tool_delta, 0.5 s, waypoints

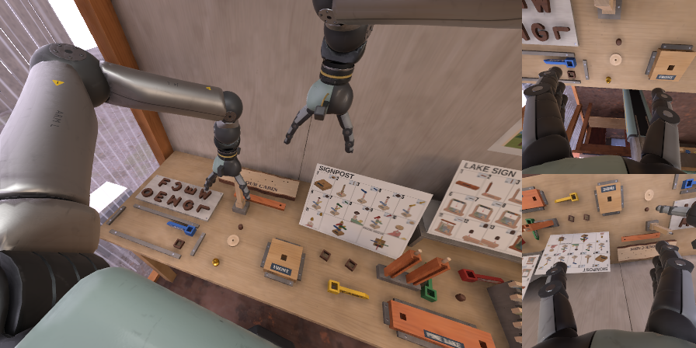R 145 301 401, 0 100 0, -93 0 37, 126, tips 0 -75 145, 23 74 147, 0 74 147, -23 74 147. L -117 550 443, -9 99 -12, 93 4 -36, 126, tips 0 76 145, 23 -74 147, 0 -74 147, -23 -74 147. Base. Camera 834, 0 73 69, 100 0 0

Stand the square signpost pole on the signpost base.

R500500500500500500500 L499501499500501500500 B546530536
